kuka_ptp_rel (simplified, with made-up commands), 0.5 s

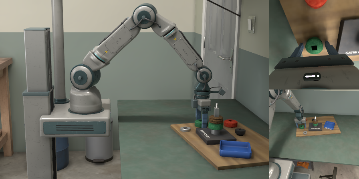R joints 18 40 9 101 -9 39 -9, 575 -99 28, 0 0 -100, 9 -100 0, 78. Torso joints 480. Base. Camera 194 -1747 549, 5 98 -22, 100 -5 0

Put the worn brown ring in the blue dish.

PTP_REL {A1 0.30, A2 -1.98, A3 0.34, A4 -0.38, A5 0.46, A6 2.33, A7 -0.40}
